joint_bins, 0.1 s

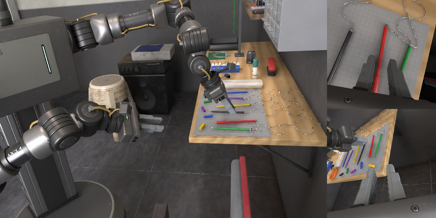R joints 53 1 -56 93 -42 -28 -87, 537 212 124, 30 88 -36, 74 -46 -50, 18. L joints 107 58 -122 101 -68 -26 -6, 571 526 57, 39 36 -85, 68 -73 0, 22. Torso joints 568. Camera 1111 -234 531, -69 57 -44, 67 74 -9

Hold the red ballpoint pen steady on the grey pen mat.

128 128 128 128 128 128 128 42 136 128 128 135 119 132 135 50 128
